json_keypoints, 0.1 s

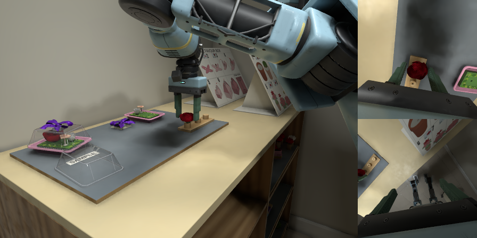R 401 -8 298, 0 0 -100, 0 -100 0, 110. L 456 347 59, 1 -1 -100, 87 49 0, 55. Base. Camera -196 683 259, 87 -41 -28, -43 -90 -1
{"right": {"points": [400.6, -8.3, 418.2, 400.7, 56.7, 298.2, 400.7, -73.3, 298.1]}, "left": {"points": [455.3, 348.5, 179.1, 489.0, 365.7, 59.2, 423.5, 328.5, 59.1]}, "base": [0.0, 0.0, 0.000]}

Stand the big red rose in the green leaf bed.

{"left": {"points": [455.3, 348.4, 179.3, 479.7, 360.3, 59.3, 432.9, 333.8, 59.3]}, "base": [-0.1, 0.0, 0.000]}
